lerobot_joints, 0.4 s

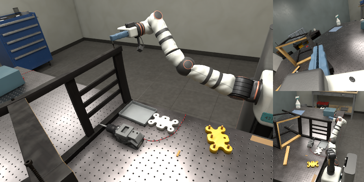R joints 134 63 48 21 -92 -33, 248 -704 374, 90 -43 -3, -43 -89 -15, 3. Torso joints 509. Camera 876 -182 627, -68 -47 -56, -51 86 -10
{"j1.pos": 134.1, "j2.pos": 62.6, "j3.pos": 47.8, "j4.pos": 21.1, "j5.pos": -91.6, "j6.pos": -33.1, "grip.pos": 3, "t1.pos": 509.2}

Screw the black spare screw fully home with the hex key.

{"j1.pos": 122.0, "j2.pos": 61.8, "j3.pos": 57.3, "j4.pos": 14.7, "j5.pos": -90.9, "j6.pos": -23.2, "grip.pos": 0, "t1.pos": 508.7}
